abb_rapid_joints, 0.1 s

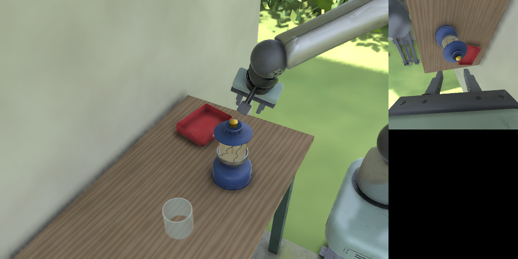R joints -32 -3 0 121 -33 62 -50, 410 105 385, 32 -37 -87, 94 19 27, 46. Torso joints 580. Base. Camera 117 798 940, 43 -63 -65, -85 -53 -5
MoveAbsJ [-32.5,-3.4,-0.3,120.8,-33.2,62.2,-49.9], vmax, fine, tool0;
g_MoveTo 46.3;
Set_torso [579.8];
Set_base [0.0,0.0,0.0];

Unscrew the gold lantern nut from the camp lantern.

MoveAbsJ [-30.7,-1.4,-1.8,119.1,-30.1,62.0,-45.6], vmax, fine, tool0;
